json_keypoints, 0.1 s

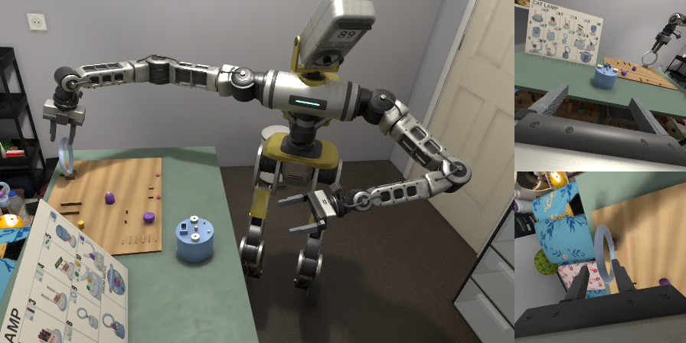R 308 -754 159, 11 -24 -97, -40 88 -26, 42. L 418 13 129, 40 -89 -21, -91 -41 -1, 110. Base. Camera 1208 40 798, -82 -13 -56, -22 97 9
{"right": {"points": [295.4, -725.2, 274.6, 320.3, -780.8, 166.7, 295.9, -726.6, 150.7]}, "left": {"points": [370.6, 120.1, 153.8, 359.0, -13.5, 128.3, 477.8, 39.2, 129.4]}, "base": [0.0, 0.0, 0.000]}

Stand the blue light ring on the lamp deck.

{"right": {"points": [295.3, -725.3, 267.6, 320.3, -780.8, 159.7, 295.9, -726.6, 143.7]}, "left": {"points": [370.7, 120.1, 153.8, 359.1, -13.4, 128.3, 477.9, 39.3, 129.4]}, "base": [0.1, 0.0, 0.000]}
